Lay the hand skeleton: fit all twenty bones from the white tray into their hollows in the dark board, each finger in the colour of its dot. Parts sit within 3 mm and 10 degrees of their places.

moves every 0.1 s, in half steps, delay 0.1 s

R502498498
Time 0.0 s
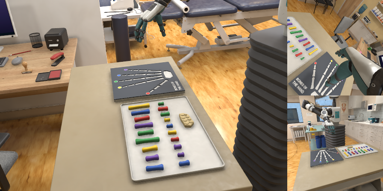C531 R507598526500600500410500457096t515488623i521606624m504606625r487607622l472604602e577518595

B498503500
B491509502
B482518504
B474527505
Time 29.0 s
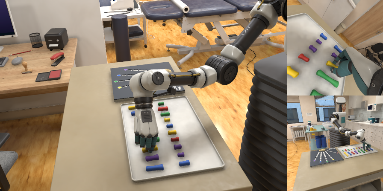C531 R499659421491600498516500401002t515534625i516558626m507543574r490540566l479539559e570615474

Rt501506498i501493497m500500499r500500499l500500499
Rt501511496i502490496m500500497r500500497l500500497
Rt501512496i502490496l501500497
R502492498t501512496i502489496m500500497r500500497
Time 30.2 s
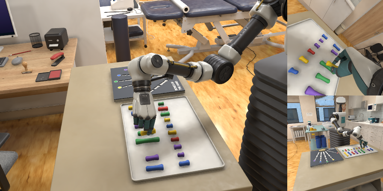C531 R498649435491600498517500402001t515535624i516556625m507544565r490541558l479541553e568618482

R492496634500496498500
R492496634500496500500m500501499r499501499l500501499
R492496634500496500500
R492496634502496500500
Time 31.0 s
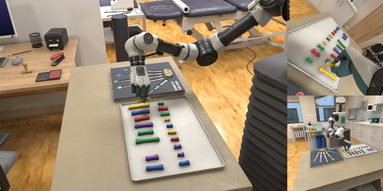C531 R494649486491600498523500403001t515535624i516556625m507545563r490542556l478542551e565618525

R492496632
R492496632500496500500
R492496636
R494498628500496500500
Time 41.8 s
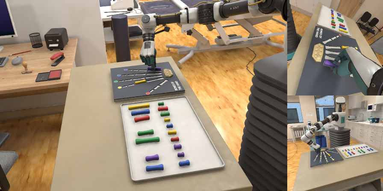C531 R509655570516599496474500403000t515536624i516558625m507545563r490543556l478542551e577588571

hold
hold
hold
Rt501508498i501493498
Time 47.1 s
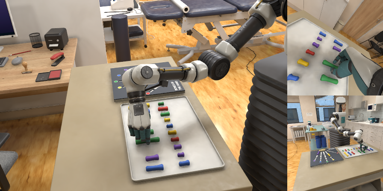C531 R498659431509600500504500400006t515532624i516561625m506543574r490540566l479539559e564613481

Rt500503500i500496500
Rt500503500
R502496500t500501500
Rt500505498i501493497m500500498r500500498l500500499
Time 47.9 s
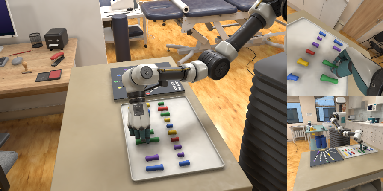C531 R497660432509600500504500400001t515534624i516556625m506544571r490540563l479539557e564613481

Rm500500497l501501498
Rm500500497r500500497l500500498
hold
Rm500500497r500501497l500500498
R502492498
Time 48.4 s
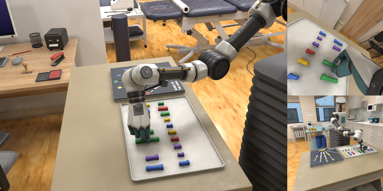C531 R497659432509600500504500400001t515535624i516557625m507544567r490540559l479539553e564613481

R502484498m500500497r500501498l500501498
R502472504500504502500
R504460516500510502500
R507456536500524500500m500501499r499501499l500501499
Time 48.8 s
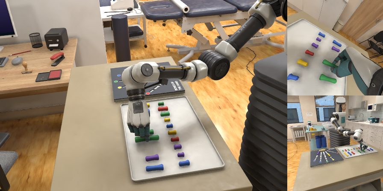C531 R497656432508600500502500400001t515535624i516557625m507544564r490541557l478540551e564613481

R507456554500538500500
R509468572500552498500
R511480584500562500500
R512490594500568500500
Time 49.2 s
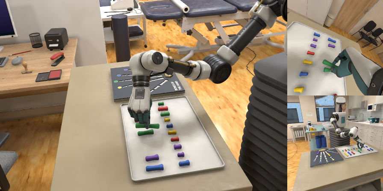C531 R498650443508600498476500403001t515535624i516557625m507545563r490542556l478541551e569621490

R512496596500570500500
R512496596500570500500
R512498594500570498500
R512496594500568500500
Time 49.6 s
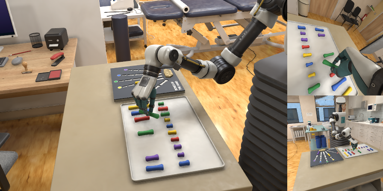C531 R500649461506600494435500424001t515535624i516557625m507545563r490542556l478541551e579632506

R512496596500570500500
R512496596500570500500
R512498594500570500500
R512498594502568500500
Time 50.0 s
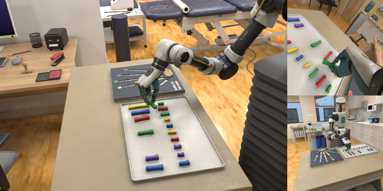C531 R502649480503600491408499461001t515535624i516557625m507545563r490542556l478541551e587635522

R512498594502570500500
R512496594500570498500
R512496592500570500500
R512496594500570500500
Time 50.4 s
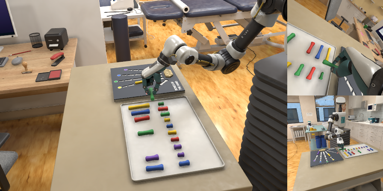C531 R503649498499600491400500506001t515535624i516557625m507545563r490542556l478541551e593635534

R512498594500570500500
R512496594500570498500
R512498594502570498500
R510496594502570500500
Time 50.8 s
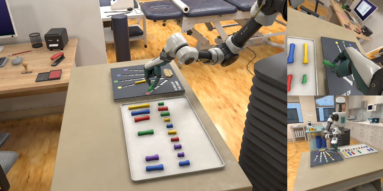C531 R505649516495600491414500551001t515535624i516557625m507545563r490542556l478541551e595630545

R510498592502570500500
R510498594500570500500
R512498594500570498500
R510498590500568500500t502511497i501491497r500501499
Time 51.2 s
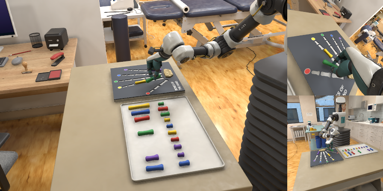C531 R507649535492600495445500584001t515535624i516557625m507545563r490542556l478541551e593624554

R509500582502562500500
R507508566502552500500
R507514552500540500500
R505520534500528500500
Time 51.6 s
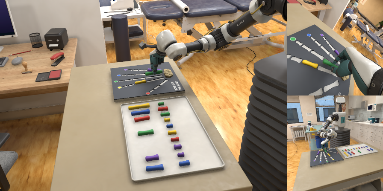C531 R508651550491600498481500598001t516535624i516557625m507545563r490543556l478541550e590617560

R504520518
R502516504
hold
R502500496
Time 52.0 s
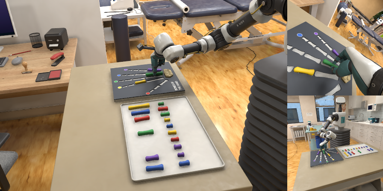C531 R508655553491600499490500600001t516535624i516557625m507545563r490543556l478541550e590617560

hold
hold
R500500498500496500500
R500502498500492500500
R500506498
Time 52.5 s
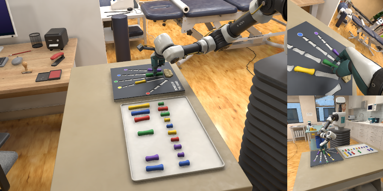C531 R508655553491600499489500599001t516535624i516557625m507545563r490543556l478541550e590618559

R502506498
hold
hold
hold
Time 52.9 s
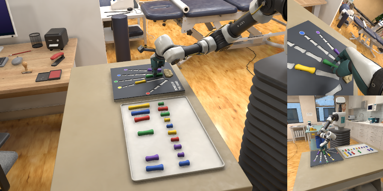C531 R508657553491600499486500599001t516535624i516557625m507545563r490543556l478541550e591618559

Rt501508498i501493498
Rt500503499i500498499
Rt500499500i500501500
Rt500497500i500503500
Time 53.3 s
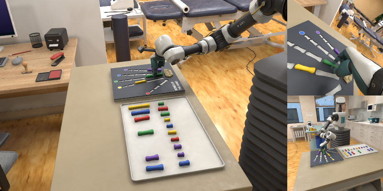C531 R508657553491600499486500599001t516535624i516558625m507545563r490543556l478541550e591618559

Rt500495500i499505500
Rt500494500i499507500m500498503r500499504l501498502
Rt499496500i499505500m500499504r500499503l501498505
Ri500502500m500499508r500498506l500499504
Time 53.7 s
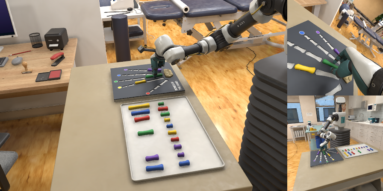C531 R508657553491600499486500599010t515529624i515564625m507544565r490542558l478540552e591618559

Rr500499504l500499506
R500486498m500500503
R500474496500498500500m500500502r500500502l501500504
R500466488500488500500m499500502r500500502
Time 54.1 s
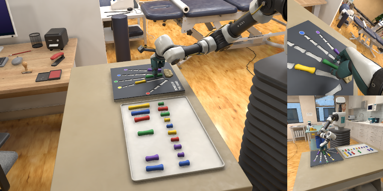C531 R508656553491600499486500599011t515528624i515565625m507543571r490541562l478539558e591618559

R502470474500476498500r500500502
R501476460502460496500m500501502r500500502
R499482446502448496500
R497488434502438494500
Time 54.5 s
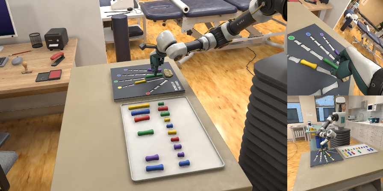C531 R508651549492600498472500596011t515528624i515565625m506543573r490541565l479539560e591616562

R497494424502432494500
R497496420504428496500
R497498416504428496500
R499498416504428496500
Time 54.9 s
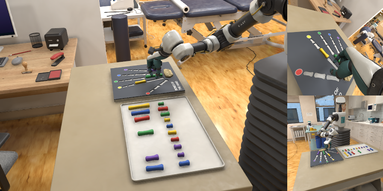C531 R508650536497600497434500575012t515528624i515565625m507544574r490541565l479539560e593619560

R496496414504428496500
R498496412506426498500
R496498408506428500500
R498498406506428500500
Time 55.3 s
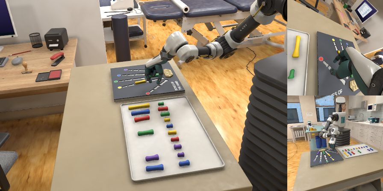C531 R507650520501600500407501536012t515528624i515565625m507544574r490541565l479539560e595626552

R498498402506428500500
R498496398506426500500
R498498396506426502500
R498498392506426502500
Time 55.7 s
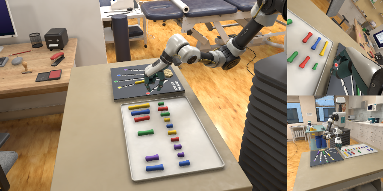C531 R506650501500600505401500489012t515528624i515565625m507544574r490541565l479539560e595634539

R500498386506428502500
R500498380504428502500
R500496374504426504500
R498498368504428506500
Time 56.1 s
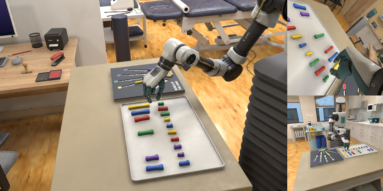C531 R506650480496600508417501444012t515528624i515565625m507544574r490541565l479539560e591638519

R498496360504430506500
R497498356502434506500
R500496358502438504500
R499496356500444504500
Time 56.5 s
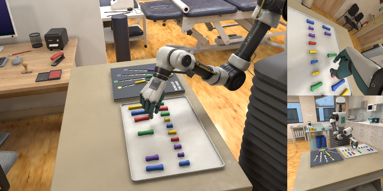C531 R504650454489599507451501413012t515528624i515565625m507544574r490541565l479539560e587635495

R499496356500448504500
R498496358500456506500
R498496358500462504500
R498498368500470504500
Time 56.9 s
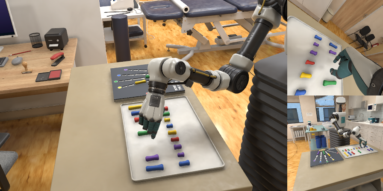C531 R504650426485599503485501401012t515528624i515565625m507544574r490541565l479539560e582626475

R500504382498476504500
R500516410498486504500
R501524436498492502500
R499528468
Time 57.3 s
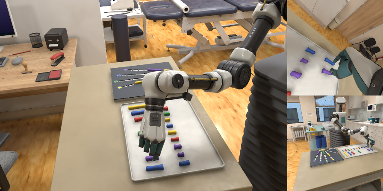C531 R503652402483599500502500400012t515528624i515565625m507544574r490541565l479539560e577613462

R500526488
R502522500
R502518502
hold
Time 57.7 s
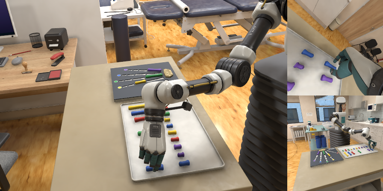C531 R503657398483599500504500400012t515528624i515565625m507544574r490541565l479539560e576611460

hold
hold
R504502500t500505500i500495500
R504504500
R504504500i500495500
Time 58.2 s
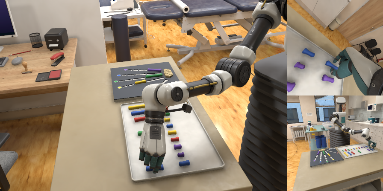C531 R503659398483598499503500400010t515529624i515564625m507544574r490541565l479539560e576611461

R502500500t500504500i500495500
Rt500504500i501495500
Rt500504500i501494500
Rt501502499i501496499
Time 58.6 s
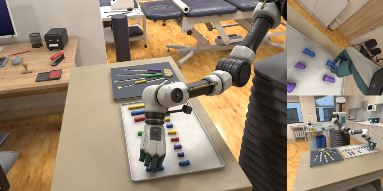C531 R503660398483598499503500400002t515534624i516559626m507544574r490541565l479539560e577611461

Rt501506498i501492497m500500498r500500499l500500498
Rt501511496i502489495m500500497r500500497
R502494500i502489496m500500497l501500497
R502484500t501512496i502489496m500500497r500500497
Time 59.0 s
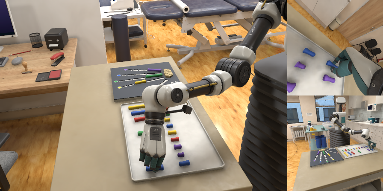C531 R503660398483599499503500400001t515535624i516557625m507544572r490541564l479539558e576611461

R502470506m500500497r500500497l501501497
R502456516t501511497m500500497
R501452540m500500497r500500497l500500498
R497454570m500500497l500500498
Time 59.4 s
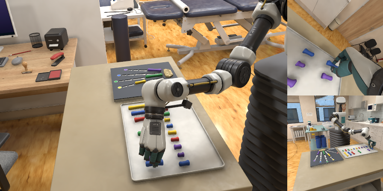C531 R503654401483598499503500400001t515535624i516557625m507544568r490540560l479540555e577612461

R494466600500502500500m500500497r500501497l500500498
R492482622
R490492636500504500500m500500497l500501498
R490496640
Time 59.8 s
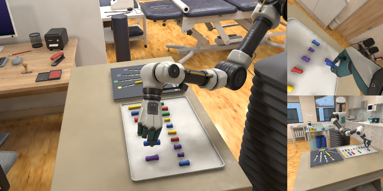C531 R501649420482598499502500400001t515535624i516557625m507544565r490541557l479540553e577619471

R490496642m500501498r500501499
R492498638502502498500
R490498640
R492498638500502498500r499501499l500501500
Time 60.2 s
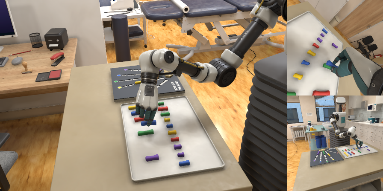C531 R499649447482598500500500400001t515535624i516557625m507545563r490542556l478541551e575627492

R490496640500502500500
R492496638500504500500
R490496640
R492496638
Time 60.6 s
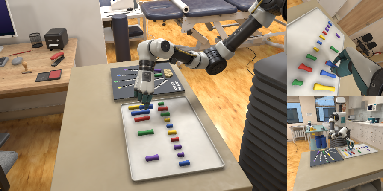C531 R497649474482598500498500400001t515535624i516557625m507545562r490543556l478542551e573627520

R490496638500502500500
R492496638
R490496640500504500500
R492496638
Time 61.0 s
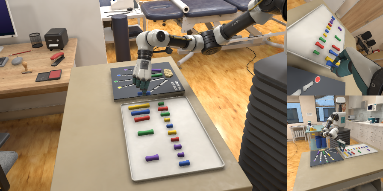C531 R495649501482598500497500400001t515535624i516557625m507545562r490543556l478542551e575616548

R490496640500504500500
R490496640
R490496638500502500500
R492496638500502500500
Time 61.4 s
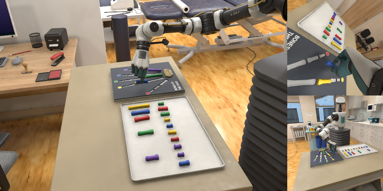C531 R493649528482598501495500400001t515535624i516557625m507545562r490543556l478542551e577599566

R492498632
R494500620502502500500
R496506602
R497514576502502498500
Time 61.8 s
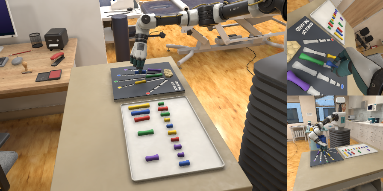C531 R490650553482598501494500400001t515535624i516557625m507545562r490543556l478542551e576591570

R501522546500502498500
R502524518
R504516504
R504506498
